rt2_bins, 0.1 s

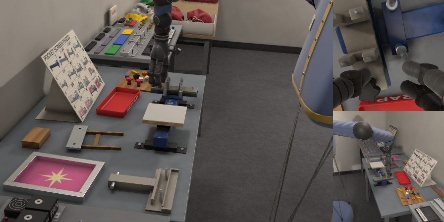R 662 -410 123, 0 0 -100, 30 95 0, 42, tips 0 -36 178, 15 29 178, -15 29 178. Base. Camera 476 1348 801, 8 -90 -42, -99 -11 5

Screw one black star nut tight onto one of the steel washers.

0 134 132 128 128 128 128 196 128 129 128 128 128 128 128 128 128 128 128 128
